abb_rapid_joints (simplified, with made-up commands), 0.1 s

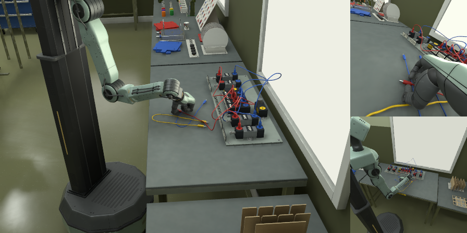R joints 4 7 103 43 -107 -48, 466 123 2, -30 13 -95, 42 91 0, 9, tips 22 36 129, 23 77 131, 8 52 90, -13 49 80. Torso joints 635. Base. Camera 1142 -1300 906, -38 77 -51, 91 42 -4
MoveAbsJ [3.7,7.1,103.2,43.0,-106.8,-48.4], v10, fine, tool0;
g_MoveTo 9.1;
Set_thumb [21.8,36.3,128.6];
Set_index [23.4,76.8,130.5];
Set_middle [8.1,52.3,89.7];
Set_ring [-13.3,48.9,79.7];
Set_torso [634.7];
Set_base [0.0,0.0,0.0];

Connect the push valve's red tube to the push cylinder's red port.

g_MoveTo 9.3;
Set_index [23.4,75.8,130.5];
Set_middle [8.0,52.0,90.2];
Set_ring [-13.3,48.8,79.8];
